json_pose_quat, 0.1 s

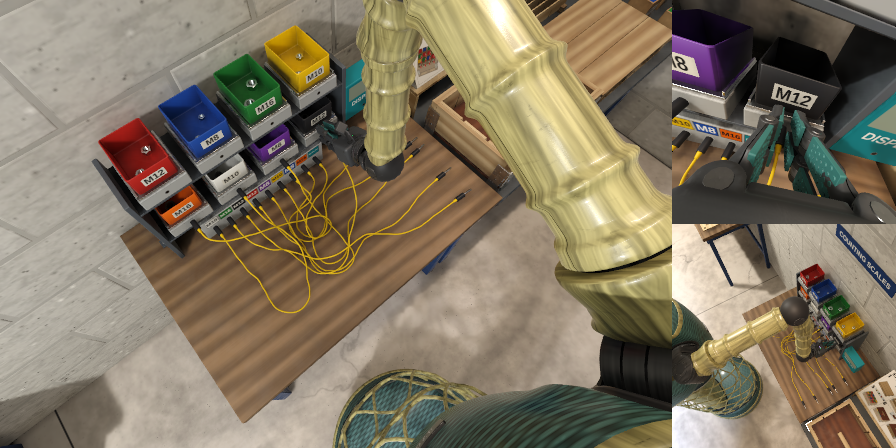R 771 -393 147, 89 -9 -45, -11 -99 0, 12. Camera 306 33 984, 29 -28 -92, -72 -70 -2
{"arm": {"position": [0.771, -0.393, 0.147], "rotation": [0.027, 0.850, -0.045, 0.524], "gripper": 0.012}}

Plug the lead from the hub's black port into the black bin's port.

{"arm": {"position": [0.769, -0.393, 0.147], "gripper": 0.025}}
